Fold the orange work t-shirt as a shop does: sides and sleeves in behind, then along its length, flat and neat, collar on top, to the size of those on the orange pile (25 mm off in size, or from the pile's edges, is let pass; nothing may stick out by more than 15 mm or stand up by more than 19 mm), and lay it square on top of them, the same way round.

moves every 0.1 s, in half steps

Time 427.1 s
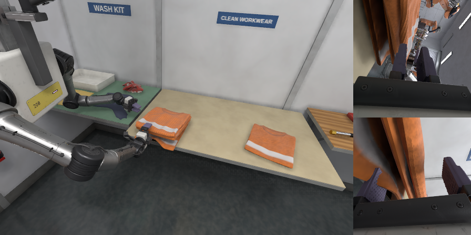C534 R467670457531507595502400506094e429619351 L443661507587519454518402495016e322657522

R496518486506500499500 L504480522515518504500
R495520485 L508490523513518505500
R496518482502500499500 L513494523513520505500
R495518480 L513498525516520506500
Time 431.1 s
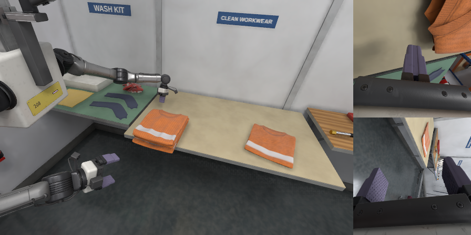C534 R449636360566534567524406524094e371582275 L479670549487594468464466413000e406618544

L502502499
L510508498504500498500
L518514492509498496500
L523522487514498496500
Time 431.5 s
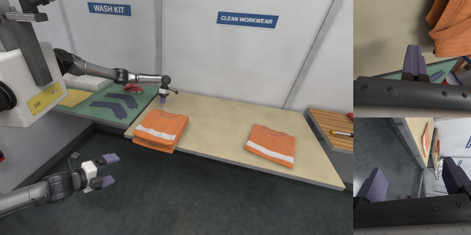C534 R449636360566534567524406524094e371582275 L481672548489595471464469412000e407619543

L526528486514498496500
L530530484515498493500
L535530484518498492500
L535532484519498493500
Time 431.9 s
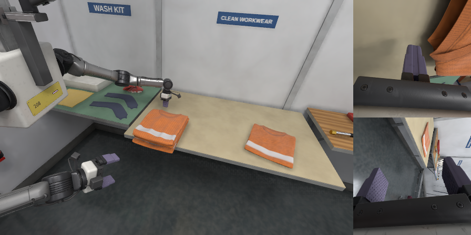C534 R449637360566534567524406524094e371582275 L487678545493598482464481409000e411620538

L536532482517498494500
L535532480515498493500
L530530480513498494500
L526524484510500498500
